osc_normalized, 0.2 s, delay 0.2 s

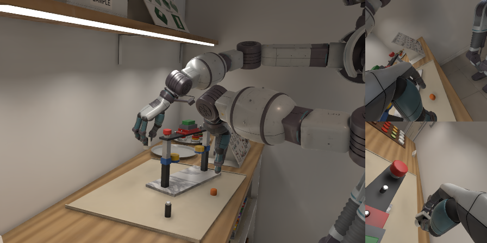R 820 237 994, 21 -14 -97, 57 82 1, 8, tips 21 46 153, 34 74 154, 9 73 155. L 503 349 969, 1 0 -100, -7 100 0, 46, tips 22 -13 153, 22 -103 155, 9 -54 92. Base. Camera 303 1468 1327, 28 -94 -19, -95 -30 5

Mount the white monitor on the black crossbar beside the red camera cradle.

[-0.086, 0.030, 0.091, -0.006, 0.007, -0.221, 1.00, 0.000, 0.000, 0.000, 0.000, 0.000, 0.000, 0.000, 0.000, 0.000, 0.000, 0.000, 0.000, 0.000, 0.000, 0.000, 0.24, 0.000, 0.000, 0.000, 0.000, 0.000, 0.000, 0.000, 0.000, 0.000, 0.000, 0.000, 0.000]
